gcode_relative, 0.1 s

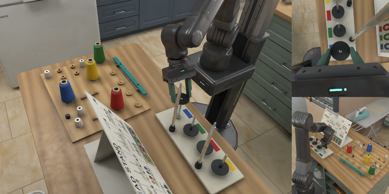R 446 205 131, 2 41 -91, 100 -6 0, 56. Base. Camera 902 659 764, -38 -58 -72, -86 52 4

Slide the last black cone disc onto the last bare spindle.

G91 G1 X0.0 Y0.6 Z-4.7 A0.0 B0.0 C0.0 S49.1
